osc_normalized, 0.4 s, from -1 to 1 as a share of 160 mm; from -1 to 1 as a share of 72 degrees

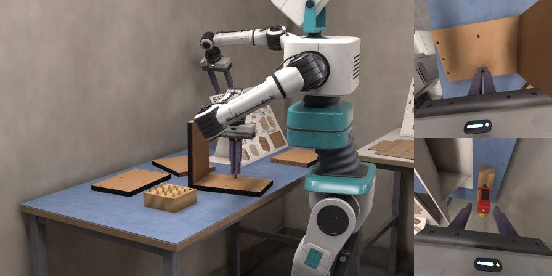R 561 -567 246, -12 -49 -86, 97 -24 0, 66. L 330 8 48, 0 0 -100, 100 -2 0, 6. Base. Camera -289 1996 605, 34 -92 -21, -94 -34 0

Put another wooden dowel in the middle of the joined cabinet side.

[0.000, 0.000, 0.000, 0.000, 0.000, 0.000, -0.03, -0.001, 0.001, -0.116, 0.000, 0.000, 0.000, 1.00, 0.000, 0.000, 0.000]
